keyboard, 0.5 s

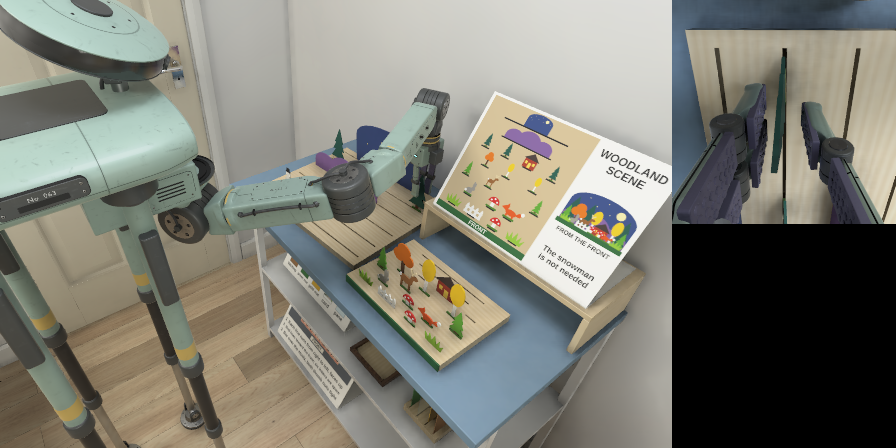R 237 729 1046, 0 100 0, -76 0 -65, 24. Base. Camera 824, 1 63 77, 100 -1 0

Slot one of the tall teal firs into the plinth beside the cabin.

> x24
